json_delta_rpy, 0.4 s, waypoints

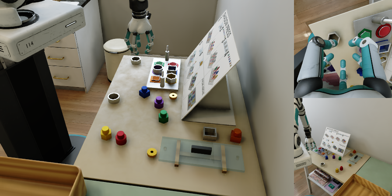R 286 410 873, 1 0 -100, 66 -75 0, 58, tips 0 -37 146, 35 -11 147, 22 30 146, -22 30 147, -35 -11 147. Base. Camera 834 -488 1418, -39 68 -62, 87 49 -1

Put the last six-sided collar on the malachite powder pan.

{"arm": {"position": {"x": -39.2, "y": 12.7, "z": -28.0}, "rotation": {"roll": -0.1, "pitch": 0.1, "yaw": 10.3}, "thumb": {"thumb_x": 0.0, "thumb_y": 0.4, "thumb_z": 0.0}, "index": {"index_x": 0.1, "index_y": 0.0, "index_z": -0.1}, "middle": {"middle_x": 0.8, "middle_y": 0.7, "middle_z": 0.0}, "ring": {"ring_x": -0.1, "ring_y": 0.0, "ring_z": 0.0}, "little": {"little_x": -0.1, "little_y": 0.0, "little_z": -0.1}}, "base": {"forward": -0.2, "left": 0.2, "turn_left": 0.0}}
